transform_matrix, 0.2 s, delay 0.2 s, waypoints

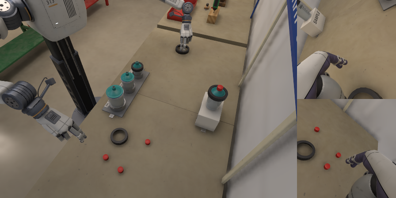R 580 -351 1093, 0 0 -100, 96 29 0, 96, tips 15 -10 124, 24 104 125, 6 105 126, -9 40 66, -21 39 59. L 505 557 979, 0 0 -100, -61 80 0, 96, tips 15 11 124, 24 -104 125, 6 -105 125, -10 -40 66, -22 -39 60. Base. Camera 1038 -412 1731, -41 47 -78, 76 65 -1
right matrix: -0.294 0.956 -0.001 0.580 0.956 0.294 -0.001 -0.351 0.000 -0.001 -1.000 1.093; gripper: 0.096; thumb: 0.015 -0.010 0.124; index: 0.024 0.104 0.125; middle: 0.006 0.105 0.126; ring: -0.009 0.040 0.066; little: -0.021 0.039 0.059
left matrix: -0.795 -0.606 0.000 0.505 -0.606 0.795 -0.005 0.557 0.003 -0.003 -1.000 0.979; gripper: 0.096; thumb: 0.015 0.011 0.124; index: 0.024 -0.104 0.125; middle: 0.006 -0.105 0.125; ring: -0.010 -0.040 0.066; little: -0.022 -0.039 0.060
base: 0.000 0.000 0.000

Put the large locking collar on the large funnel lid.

right matrix: -0.294 0.956 -0.001 0.580 0.956 0.294 -0.001 -0.350 -0.001 -0.001 -1.000 1.093; thumb: 0.015 -0.011 0.124; index: 0.023 0.105 0.125; ring: -0.010 0.040 0.065
left matrix: -0.681 -0.733 -0.002 0.492 -0.733 0.681 -0.001 0.602 0.002 0.001 -1.000 0.961; thumb: 0.016 0.012 0.123; index: 0.024 -0.105 0.125; little: -0.021 -0.039 0.059
